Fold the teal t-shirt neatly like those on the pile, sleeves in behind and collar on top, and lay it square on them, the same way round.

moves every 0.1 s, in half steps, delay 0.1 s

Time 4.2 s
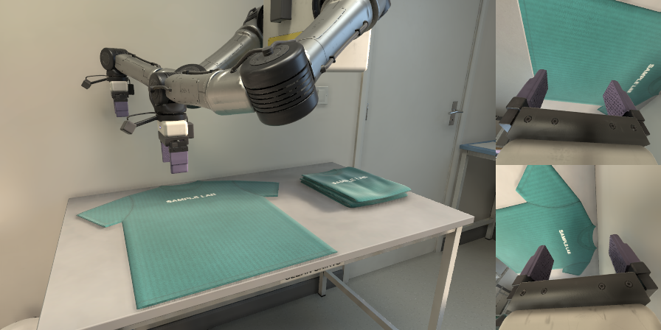C516 R389536529500600500459500591094e459511490 L455556435500600500459500591094e511505376

hold
L500500500
hold
hold
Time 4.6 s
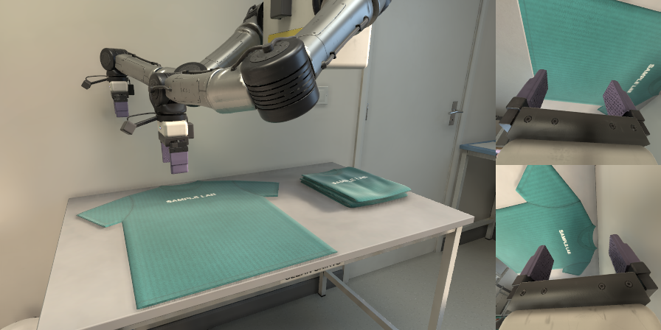C516 R389537529500600500459500591094e459509491 L455556435500600500459500591094e512504376

hold
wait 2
Re503514514
Re505530528
Re504540537
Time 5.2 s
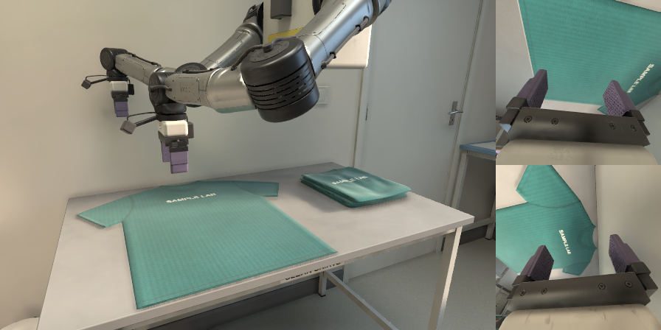C516 R389536528500600500459500591094e459510492 L455555435500600500459500591094e512503376

Re505542539
Re503530531
hold
hold
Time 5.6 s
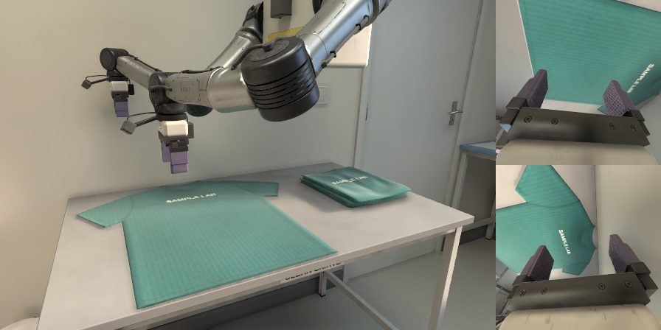C516 R389536529500600500459500591094e460518499 L455555435500600500459500591094e512503376

hold
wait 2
Re502496501 L500502500e502498501
R500502500e503492502 Le503492502
Re508486503 Le502488504
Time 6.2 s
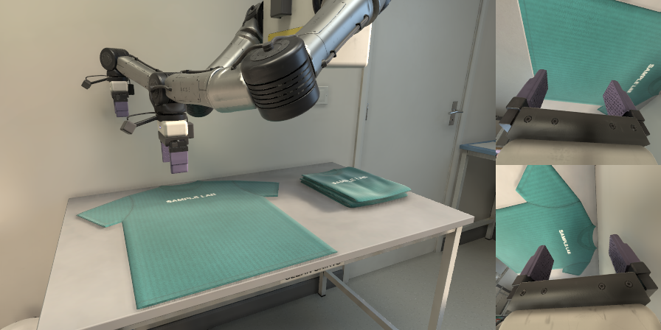C516 R389536528500600500459500591094e460518499 L455556435500600500459500591094e512503376

Re508482503 Le504484505
Re509478504 Le506482506
Re509474504 Le504480508
Re509472504 Le504476508
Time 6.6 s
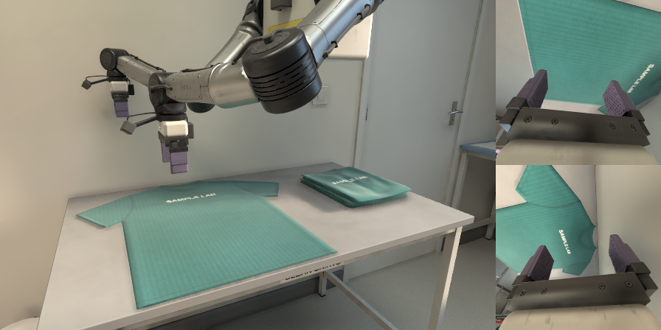C516 R389537529500600500459500591094e462514500 L455556435500600500459500591094e512500377

Re511472505 Le503476509
Re511472505 Le505476511
Re508470506 Le505476511
R500500500e508470506 Le503474509
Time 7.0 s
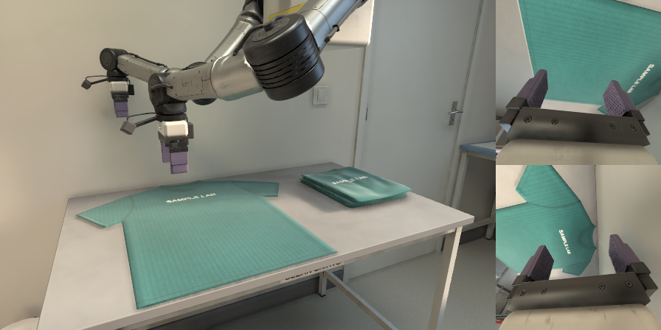C516 R389537529500600500459500591094e464508501 L455556435500600500459500591094e513495379

Re508472506 Le503476509
R500498500e507476504 Le504480508
Re505480503 L500498500e503484507
Re503486502 Le501488506
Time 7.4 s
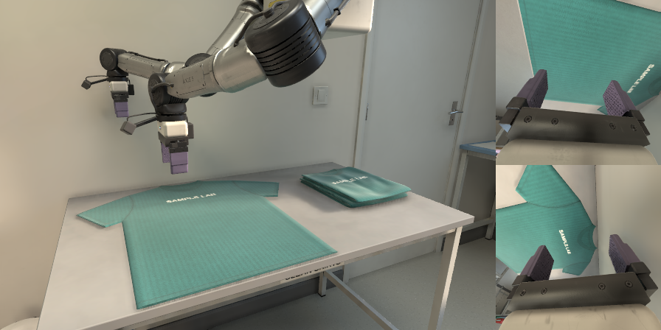C516 R389537528500600500459500591094e466502502 L455556435500600500459500591094e514490382

L500498500
hold
hold
hold
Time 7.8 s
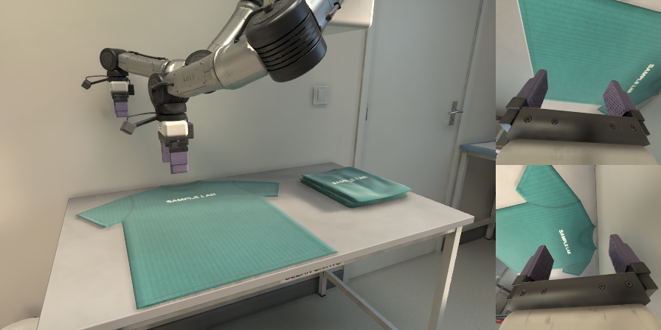C516 R389537529500600500459500591094e466500503 L455556435500600500459500591094e514488382

hold
Re505512521
Re509528544
R501500503e508536556
Re506536559
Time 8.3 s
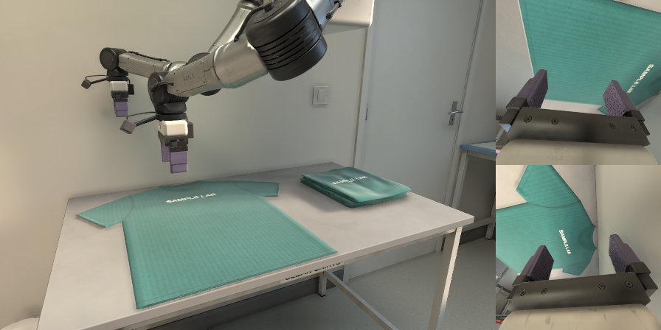C516 R389536528500600500459500591094e467503507 L455555435500600500459500591094e514488382

Re505532561
Re504528563
Re501522559
hold
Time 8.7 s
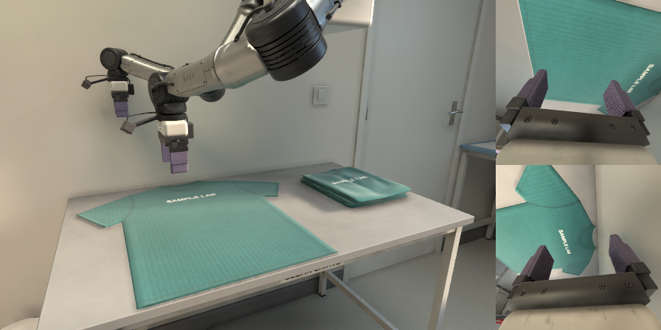C516 R389536528500600500459500591094e468510520 L455555435500600500459500591094e514488382

hold
hold
hold
hold
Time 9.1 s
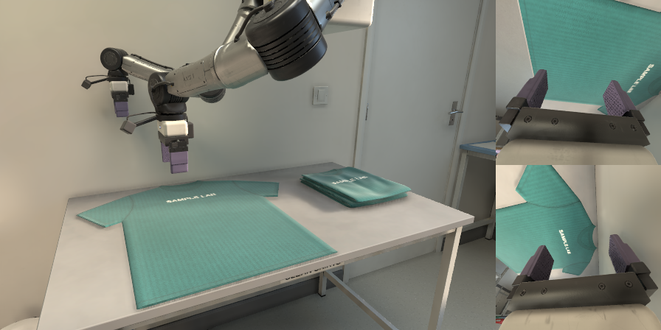C516 R389536529500600500459500591094e468511524 L455555435500600500459500591094e514488382

R502500501 L502500501 B501500500
R506500502 L506500502 B503500500
R509500504 L509500504 B505500500
R514500504 L514500504 B507500500
R517500507 L517500507 B509500500
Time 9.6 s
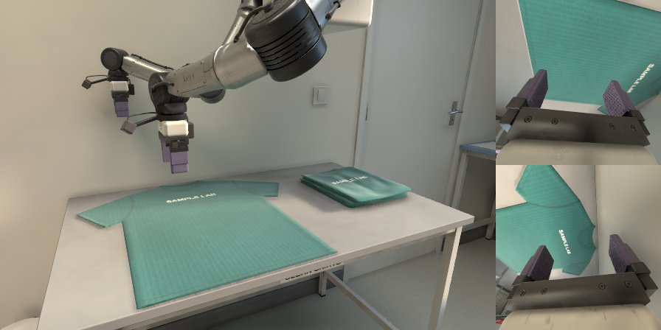C516 R389536529500600500459500591094e468512524 L455556435500600500459500591094e514488382

R520500509 L520500509 B511500500
R524500511 L522500510 B513500500
R525500512 L527500511 B515500500
R527500511 L528500512 B515500500
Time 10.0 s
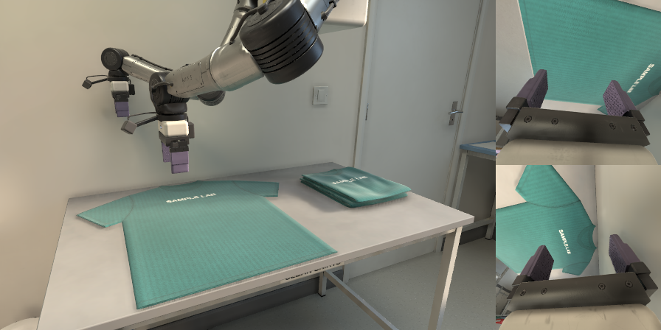C516 R390536529500600500459500591094e468514522 L455556435500600500459500591094e511489379

R528500512 L528500512 B515500500
R530500513 L529500515 B516500500
R527500513 L527500513 B516500500
R525498512 L527500511 B515500500
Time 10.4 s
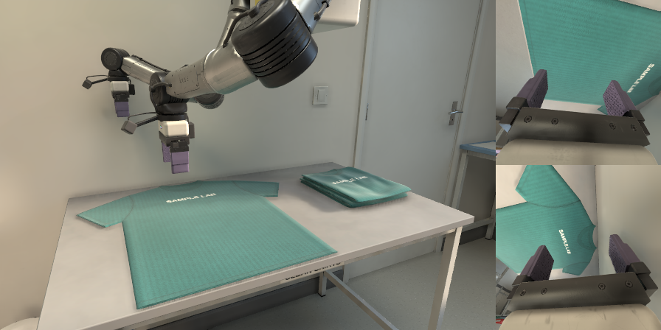C516 R390537529500600500459500591094e466517521 L455556435500600500459500591094e508490376

R527500511e520506492 L528500512 B514500500
R525502510e519502482 L527500511 B513500500
R520500509e515500481 L519500508 B512500500
R518500509e514500486 L516500508 B510500500
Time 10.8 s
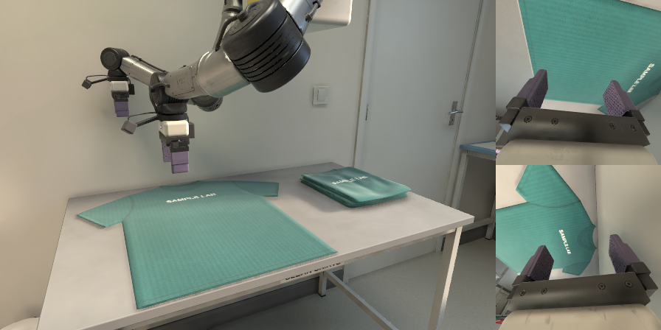C516 R389536528500600500459500591094e465518517 L455555435500600500459500591094e505492373

R516502506e511502488 L516500508 B508500500
R511500505e507500493 L511500505 B506500500
R508500503 L508500503
R502500501
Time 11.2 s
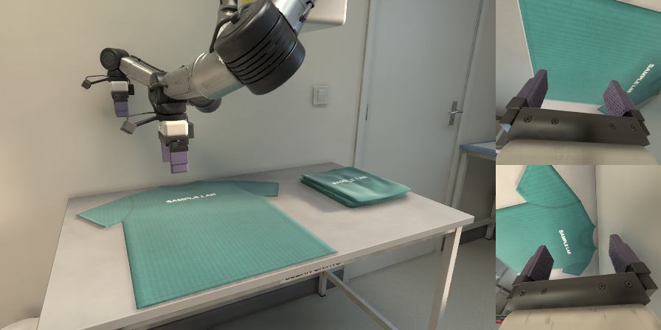C516 R389536528500600500459500591094e464518513 L455555435500600500459500591094e503492371

hold
hold
hold
hold
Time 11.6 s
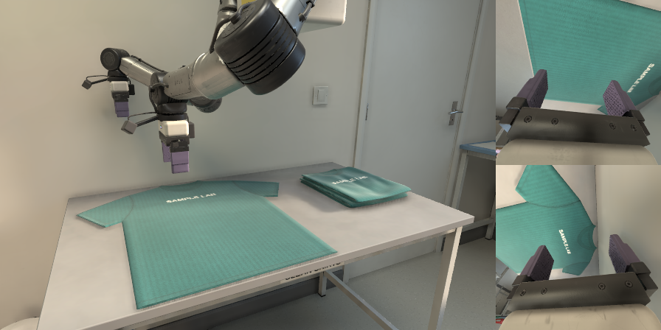C516 R389536529500600500459500591094e465518513 L455555435500600500459500591094e503492371

R500502500500502500460 L501502498500502500460
R504510498500508500460 L502508494500508500460
R509520494500514500460 L503514488500514500460
R512528493500518500460e520506499 L507518483500518500500
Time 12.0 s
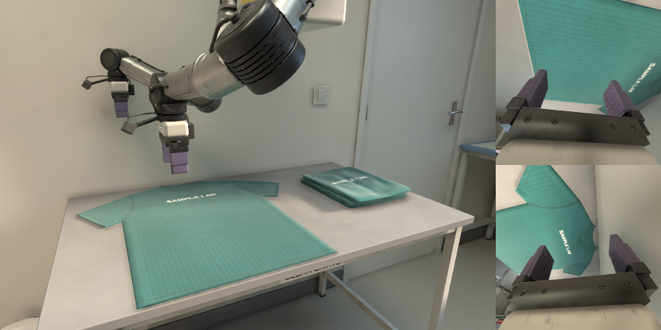C516 R389537528500600500461500592092e465518512 L455556434500600500461500592094e503492371

R512532496500522500500e521510512 L506522480500522500463
R513536499500524500500e522512517 L506526480500524500500
R511538498500526500500e522512517 L507528478500526500500
R513542499500528500500e525510517 L508528477500530500500
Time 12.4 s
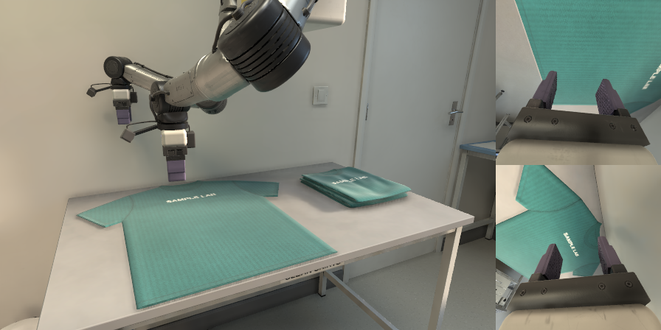C516 R392544527500600500476500597056e469520513 L456561430500600500476500597062e505491369

R513544499500532500500e524508514 L508530474500532500500
R514548500500534500500e524506504 L508534470500532500500
R514550500500534500500e523506501 L508534470500534500500
R515550503500534500500e522506507 L508534470500536500500
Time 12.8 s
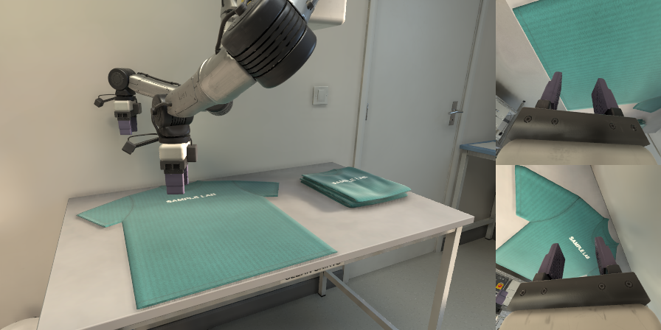C516 R395554527500600500499500600052e474522516 L458568425500600500499500600052e506490367

R514550504500536500500e522508515 L508536470500536500500
R514552504500538500500e519508515 L510538468500536500500
R514554504500538500500e516504501 L512538467500538500500
R511554505499538502500e514500497 L511538466500538500500
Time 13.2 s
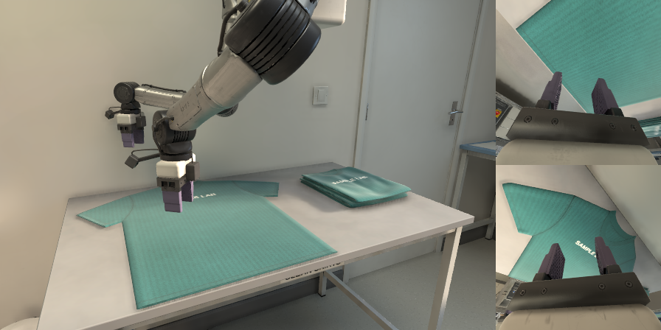C516 R398565528500600500526500596052e479523518 L460576418500600500526500597052e507489365

R511554505499538502500e513504509 L510538468500538500500
R513554509500538500500e511504509 L510538468500538500500
R512552511500536500500 L510538471500536500500
R511550509500534500500 L508534470500534500500
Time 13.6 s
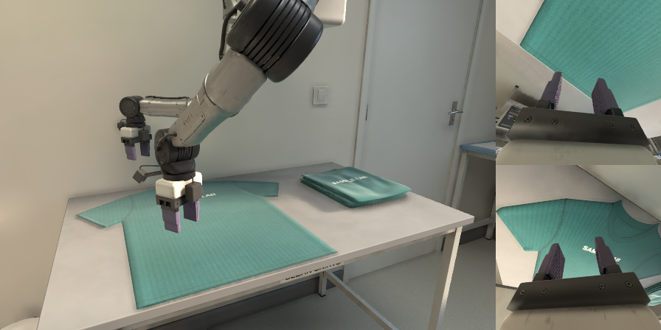C516 R400577529500600500553500585052e481524519 L463584411500600500553500585052e508488364

R509550508500534500500e502500504 L508534470500534500500
R508548510502534501500e503504517 L507534471500534500500
R508544513502532501500e501502513 L508532474500532500500
R508542513500530500500 L510530475500530500500
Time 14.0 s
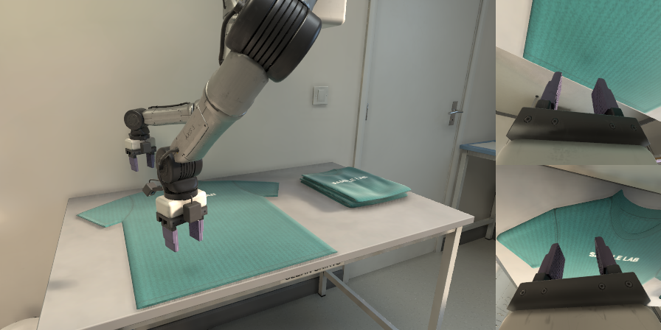C516 R402588531500600500573500569052e481524520 L464592405500600500573500569052e507488365

R507538512500528500500 L507526476500528500500
R505536511500524500500 L507524478500524500500
R505532511500522500500 L506522480500522500500
R502528511500520500500 L507522483500520500500
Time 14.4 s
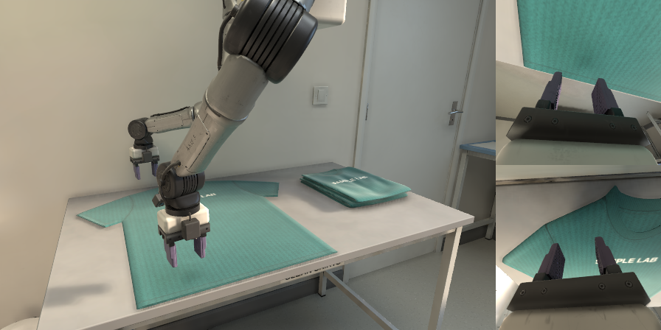C516 R404596534500600500585500552052e480524520 L466598399500600500585500552052e506489366

R502524511500518500500 L504518486500518500500
R500514507 L503510492
hold
hold
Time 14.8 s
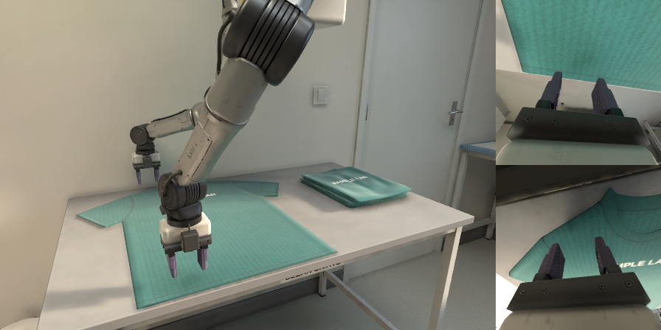C516 R404601536500600500591500541052e478524521 L467601397500600500591500541052e506489367

hold
R502508501 L500508500
R501518503 L500518500
R499524504 L500526500
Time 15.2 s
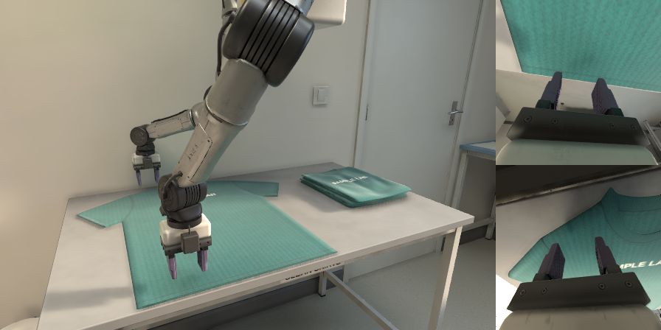C516 R404603536500600500591500541052e478524521 L467602396500600500591500541052e506490367

R497528505 L499528497
R498530503 L501530498
R498530503 L501530498
R499526504 L500526500e491514518
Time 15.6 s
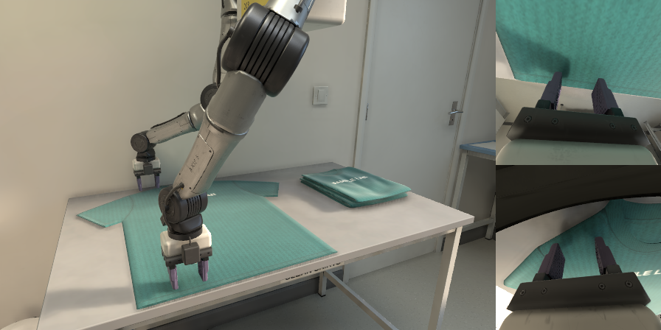C516 R404609537500600500591500541052e475523523 L467609396500600500591499541052e505494371

R498520503 L500520500e492510516
R500514500 L499514497e495508511
R500508500 L500510500
R500508500500500500497 L500508500
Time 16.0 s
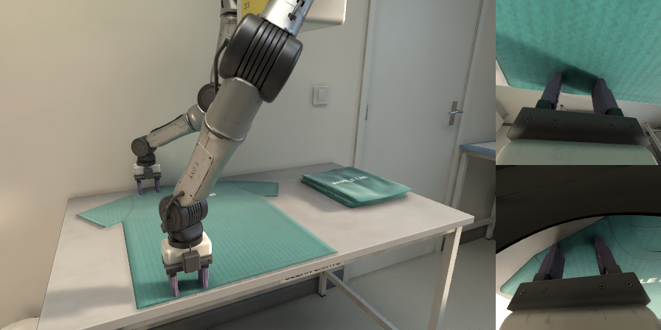C516 R404612538500600500591500541052e472523525 L467612396500600500591500542052e504496374

R500510500 L502510501500502500500
hold
R503510499500500500496 L503510499
R503510499500500500509
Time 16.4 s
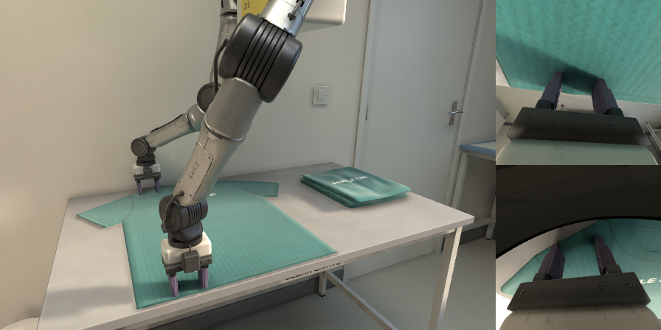C516 R403612538500600500591500541049e472523525 L467612396500600500591500541052e503496375

hold
hold
hold
hold
hold
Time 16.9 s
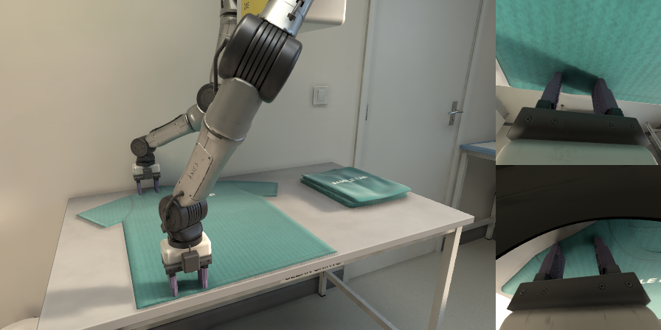C516 R403612537500600500591500541051e472523525 L467612396500600500591500541052e503496374

hold
R506508502500500500494 L503508499500500500493
R506506502500500500490 L503506499500500500490
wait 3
L504506501500500500497
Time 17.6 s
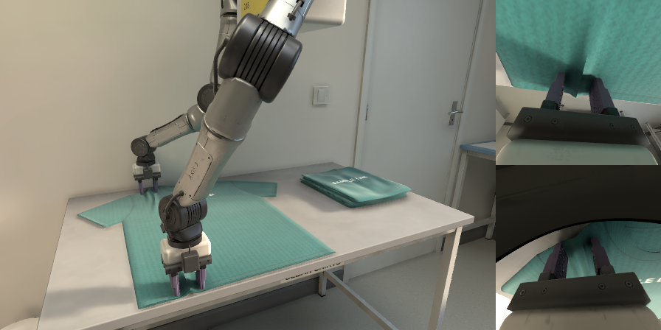C516 R403612538500600500591500541041e472524525 L467612396500600500591500541042e503496374

hold
R504506501500500500491 L504506501500500500495
hold
hold
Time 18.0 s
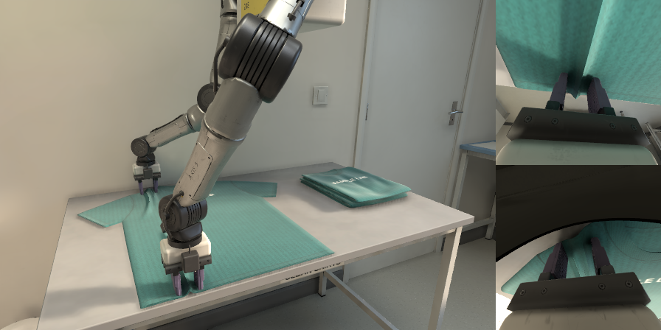C516 R403612538500600500591500541041e472523525 L467612396500600500591500541035e504496374

L504506501
hold
hold
R504506501500500500496 L504506501500500500493
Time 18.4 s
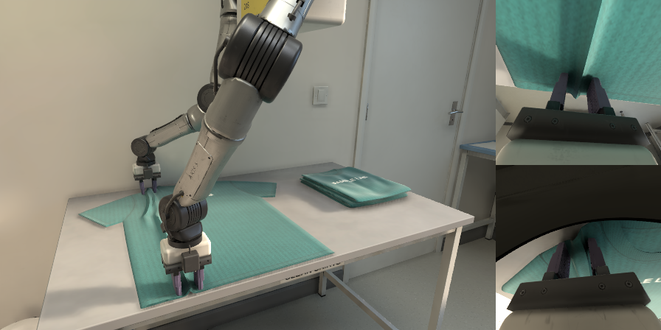C516 R403612538500600500591500541033e472523525 L467612396500600500591500541035e504496374

hold
hold
L504506501501500498504
hold
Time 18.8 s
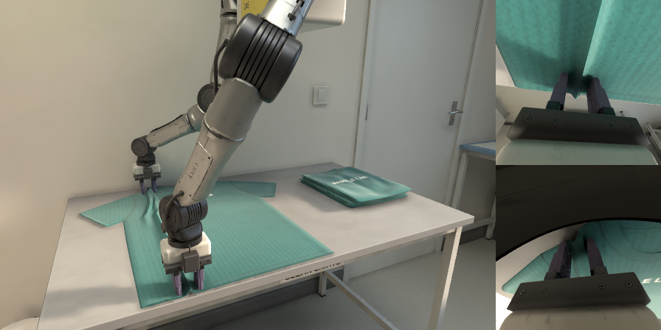C516 R403612538500600500591500541029e472523525 L467612396500600500591500541035e504496374

hold
R503506499500500500493 L504506501500500500495
hold
L504506501500500500494
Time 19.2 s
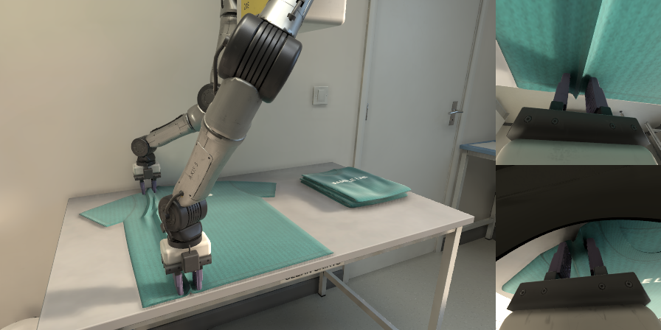C516 R403612538500600500591500541029e472523525 L467612396500600500591500541029e503496374

hold
R504506501
hold
R504506501500500500495 L504506501500500500494
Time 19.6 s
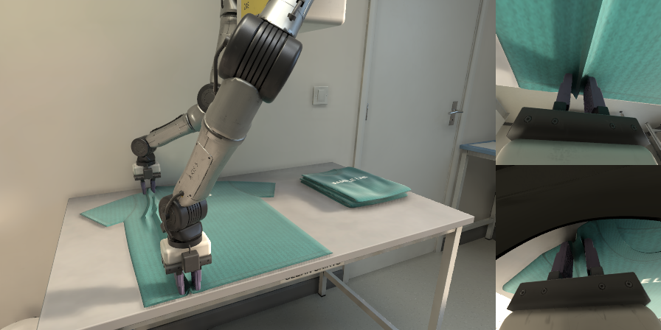C516 R403612538500600500591500541022e472523525 L467612396500600500591500541023e504496374

hold
R504506501500500500493 L504506501500500500493
hold
hold
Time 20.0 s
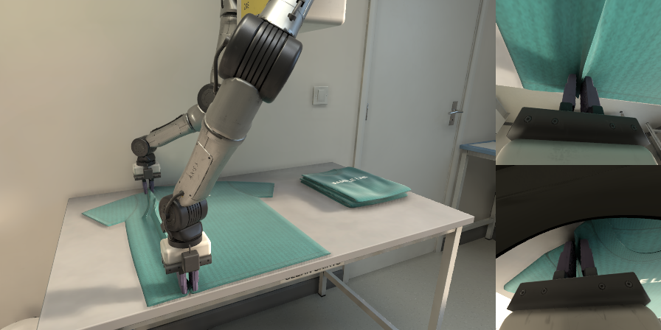C516 R403612538500600500591501541011e472523525 L467612396500600500591500541012e504496374

hold
R504506501501500498494 L504506501501500498494
R504506501501500498494 L504506501501500498494
hold
hold
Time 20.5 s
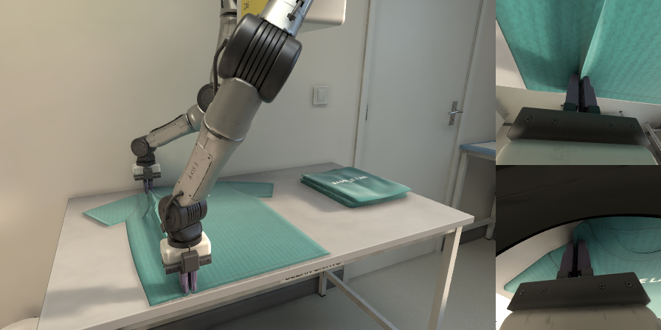C516 R403612538500600500591500541004e472523525 L467612396500600500591500541005e503496375

hold
R504506501500500500490 L506506499500500500490
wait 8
R506498502 L507498500
R508490503 L509490501
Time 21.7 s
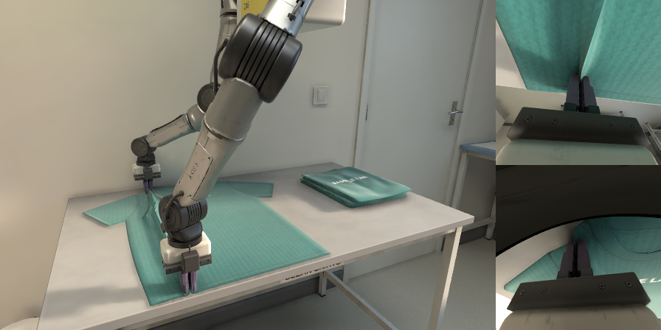C516 R403612538500600500591500541004e472523525 L467612396500600500591500541005e504496374

R509484504 L511484502500500500500
R509478504 L508480503
R511476505 L512478503
R513476506 L517474504
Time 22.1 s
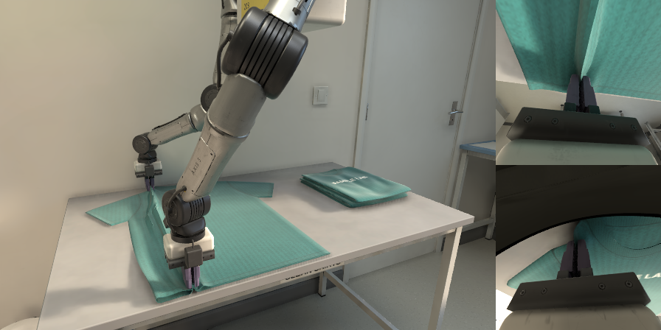C516 R405609538500600500591500541004e476524524 L469609397500600500591500541005e505494371

R516474508 L517472504
R519472508 L517472504
R519470508 L520470506
R520470509 L523468508
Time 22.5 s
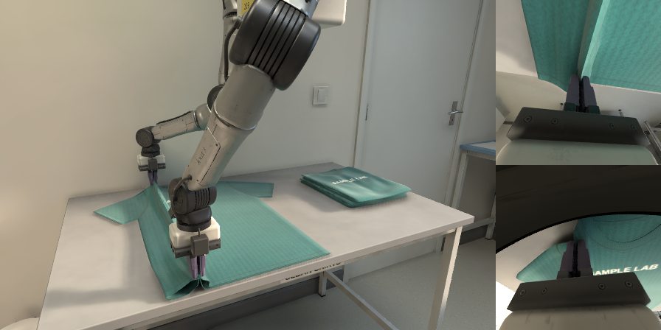C516 R408603540500600500591500541004e481525522 L472603398500600500591500541005e508491366

R524468511 L525468510
R525466512e536504507 L525466510
R527466513e543504519 L527464511
R529464515e541504518 L529464510
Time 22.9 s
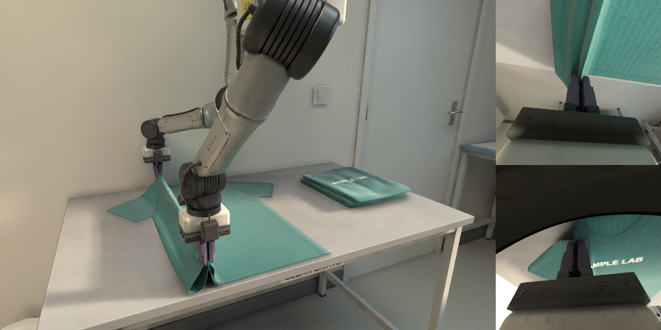C516 R413596542500600500591500541004e489525522 L477596400500600500591500541005e513487361

R530464513e543502519 L531464511
R531462511e544502525 L532462514
R533462515e543500522 L533462515
R534462518e542500523 L536462515
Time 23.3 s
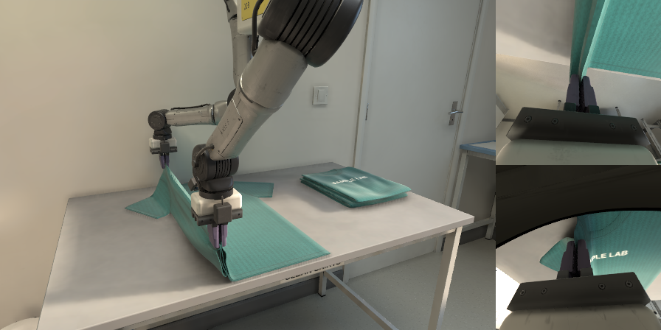C516 R420588545500600500591500541004e498526526 L484588402500600500591500541005e518483357

R533462515e542500531 L536462515
R535460516e541498525 L535460516
R535462516 L535462516
R536462515 L536462515
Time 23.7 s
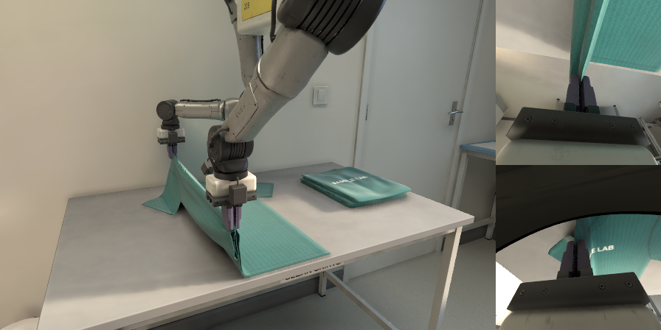C516 R427579548500600500591500541004e507525532 L491579406500600500591500541005e524479353

R537462517e539494521 L536462515e521484487
R537464517e542492538 L538464516e519484489
R534464518e539492531 L537464517
R533466515 L538466516
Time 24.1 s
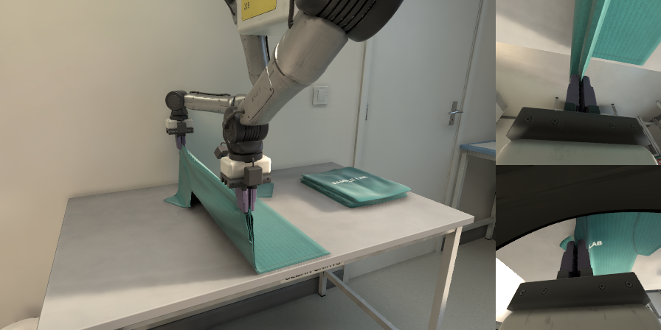C516 R435571552500600500591500541004e515524536 L499571409500600500591500541005e529476350

R533466515 L534466513
R533468515 L532468514
R533470515e534488525 L532470514
R532472514e535486541 L530470513
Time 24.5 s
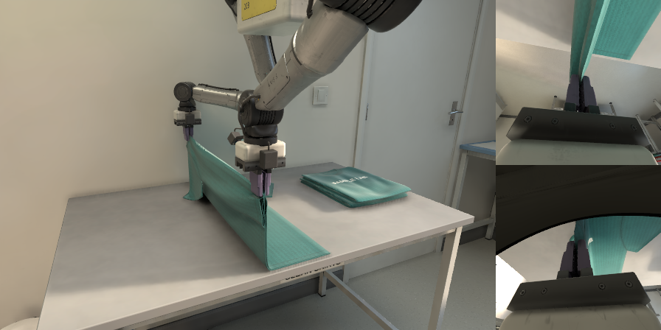C516 R442563555500600500591500541004e522522538 L506563413500600500591500541005e534474349

R529472515e531488533 L530472513
R525474512 L528474512
R524476511 L525476510
R525478510 L525478510
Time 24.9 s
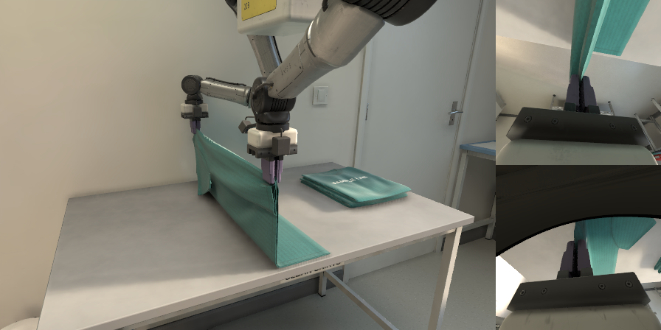C516 R449557558500600500591500541004e529519545 L513557415500600500591500541005e538472348

R522480510e523488513 L522480510
R518482509e520488521 L519484508
R510490507e512494518 L509490504
hold
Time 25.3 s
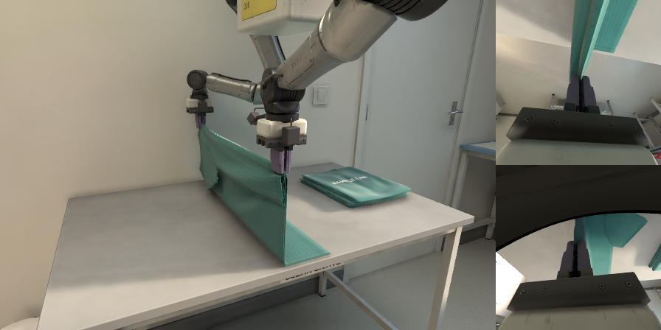C516 R453553560500600500591500541004e533517547 L517553417500600500591500541005e541471348

L500500500
hold
hold
hold
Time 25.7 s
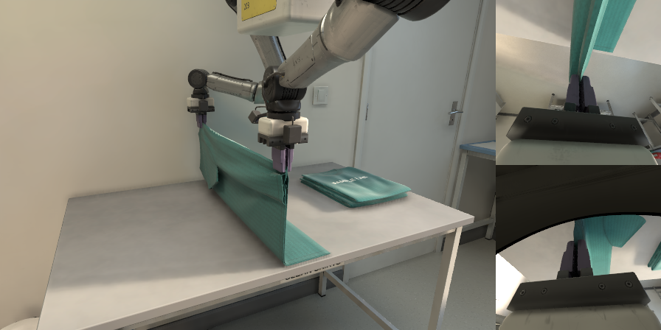C516 R454553560500600500591500541004e534517548 L518552418500600500591500541005e542471347

hold
hold
hold
hold
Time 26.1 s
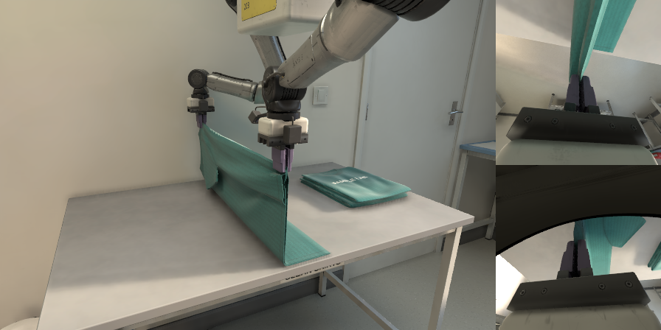C516 R454553560500600500591500541004e534517548 L518552418500600500591500541005e542472347

hold
hold
hold
hold
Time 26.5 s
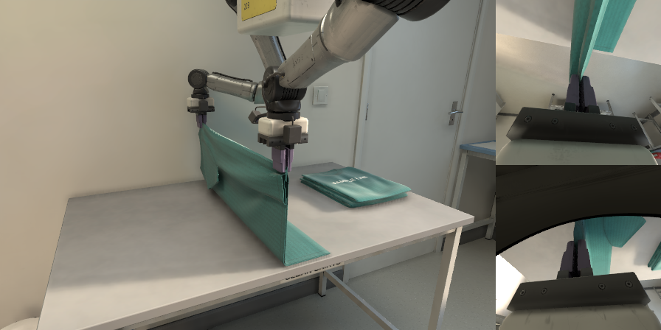C516 R454553560500600500591500541004e534517548 L518552418500600500591500541005e542472347

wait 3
R502498501 L503500499
R505498503 L506500502 B502500500
R511500505 L513500506 B506500500
R517500507 L516500508 B510500500
